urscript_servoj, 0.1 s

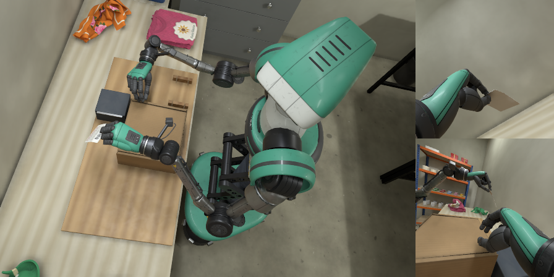R joints 36 17 -4 80 93 -88 -44, 518 -101 174, -18 68 -71, 42 71 57, 16, tips 15 31 124, 23 63 125, 6 63 126, -10 40 66, -22 39 60. L joints 26 20 -17 123 -1 -51 26, 595 134 303, 77 -13 -63, -62 7 -78, 0, tips 16 -38 124, 17 -50 125, 6 -45 65, -10 -42 58, -22 -41 53. Torso joints 270. Base. Camera 394 569 1242, -12 -45 -88, -98 -11 19
servoj([0.6278, 0.2968, -0.0636, 1.3982, 1.6219, -1.5392, -0.7706]) # right
rq_move(211) # right
set_thumb([0.015, 0.031, 0.124]) # right
set_index([0.023, 0.063, 0.125]) # right
set_middle([0.006, 0.063, 0.126]) # right
set_ring([-0.010, 0.040, 0.066]) # right
set_little([-0.022, 0.039, 0.060]) # right
servoj([0.4507, 0.3448, -0.2945, 2.1461, -0.0219, -0.8822, 0.4592]) # left
rq_move(255) # left
set_thumb([0.016, -0.038, 0.124]) # left
set_index([0.017, -0.050, 0.125]) # left
set_middle([0.006, -0.045, 0.065]) # left
set_ring([-0.010, -0.042, 0.058]) # left
set_little([-0.022, -0.041, 0.053]) # left
set_torso([0.270])
set_base([0.000, 0.000, 0.0000])

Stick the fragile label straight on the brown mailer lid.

servoj([0.6348, 0.2883, -0.0683, 1.3758, 1.6200, -1.5339, -0.7856]) # right
rq_move(212) # right
set_thumb([0.015, 0.031, 0.125]) # right
set_little([-0.021, 0.040, 0.059]) # right
servoj([0.3350, 0.2036, -0.4579, 2.2275, -0.4953, -0.9693, 0.6374]) # left
set_thumb([0.018, -0.042, 0.123]) # left
set_index([0.018, -0.047, 0.124]) # left
set_ring([-0.010, -0.041, 0.059]) # left
set_little([-0.021, -0.041, 0.053]) # left
set_base([0.000, 0.000, 0.0003])
